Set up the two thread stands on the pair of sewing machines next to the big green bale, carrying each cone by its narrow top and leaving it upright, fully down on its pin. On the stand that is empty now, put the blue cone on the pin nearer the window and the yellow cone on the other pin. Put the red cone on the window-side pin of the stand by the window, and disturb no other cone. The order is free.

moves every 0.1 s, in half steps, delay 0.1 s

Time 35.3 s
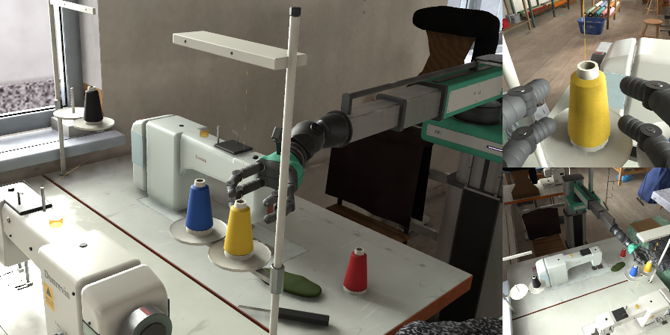C522 R505616491454524415412500548055t518464647i518535647m482535647r482465646e551602561

R566498573500494500500
R570498569500494500500
R573498566500492500500
R574498564500492500500
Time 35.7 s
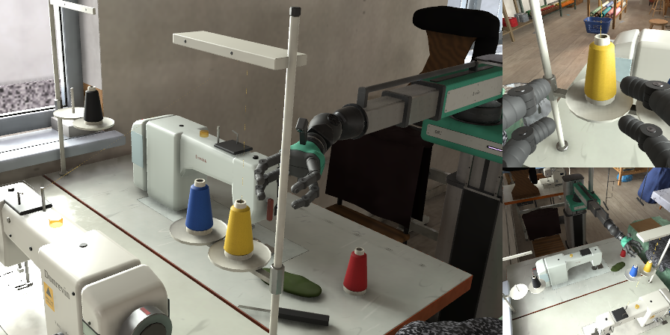C522 R519616507457524413410500544055t518464647i518535647m482536647r482465646e563602578

R576498563500492500500
R577498562499490501500
R577498564499490501500
R576498566500490500500
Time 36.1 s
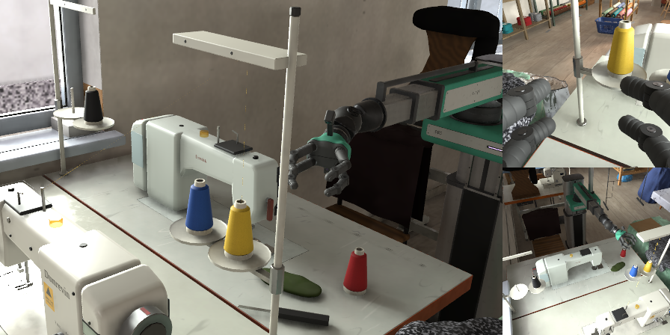C522 R536616521463523410408500538055t518464647i518535647m482536647r482465646e577602594

R574498564499490499500
R573496566497490500500
R570496563499490501500
R563498556499490501500
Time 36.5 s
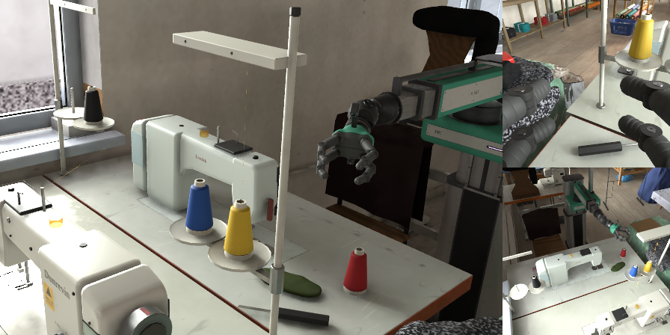C522 R553615536469522407405500532055t518464647i518535647m482536647r482465646e590602610

R553498546500492500500
R542500537500494500500
R534498529500496500500
R522498520499496499500
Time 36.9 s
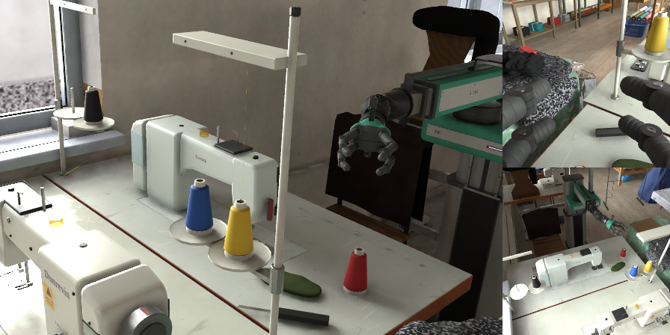C522 R565614547475521406403500526055t518464647i518535647m482536647r482465646e600602621

R514500511
hold
hold
R500500500
